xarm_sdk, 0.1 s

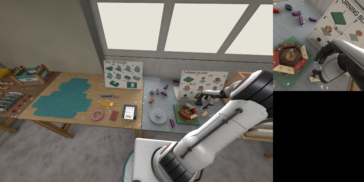R 494 -364 113, -24 -1 -97, 94 23 -24, 33, tips 21 39 176, 34 93 177, 9 93 177, -14 57 94, -30 55 85. Base. Camera 19 162 799, 65 6 -76, 9 -100 0
arm.set_servo_cartesian([493.7, -364.1, 113.5, -166.4, -2.7, 103.3])
arm.set_gripper_position(204)
arm.move_thumb(21.5, 39.3, 176.2)
arm.move_index(33.6, 93.4, 177.4)
arm.move_middle(9.3, 93.1, 177.5)
arm.move_ring(-13.8, 57.3, 93.8)
arm.move_little(-30.0, 55.4, 84.7)
base.move(0.0, 0.0, 0.0)

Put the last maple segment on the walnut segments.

arm.set_servo_cartesian([485.9, -395.2, 97.3, -170.6, -8.9, 115.8])
arm.set_gripper_position(205)
arm.move_thumb(21.6, 39.1, 176.2)
arm.move_index(33.6, 93.5, 177.4)
arm.move_middle(9.3, 93.2, 177.4)
arm.move_ring(-13.9, 57.1, 93.2)
arm.move_little(-29.6, 55.3, 84.7)
